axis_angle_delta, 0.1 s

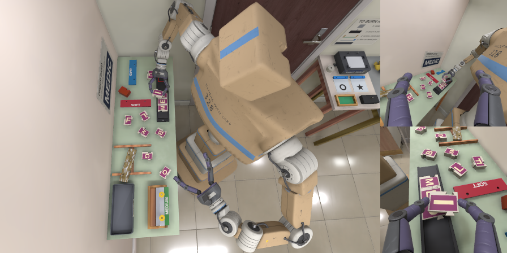R 147 -425 72, 49 51 -71, 72 -70 0, 55, tips 0 -36 146, 0 35 146. L 279 98 437, 3 -100 -7, -91 -6 42, 126, tips 0 75 146, 0 -74 147. Base. Camera 389 160 1258, -23 -23 -95, -83 55 7

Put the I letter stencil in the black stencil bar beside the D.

right position: -2.7 -2.1 -0.4; rotation: 0.01 0.01 1.00 8.0; gripper: 4.0; thumb: 0.0 1.5 -0.3; index: 0.0 -2.1 -0.5
left position: 0.0 0.0 0.0; rotation: -0.96 -0.26 -0.04 0.1
base: 0.0 0.0 0.0
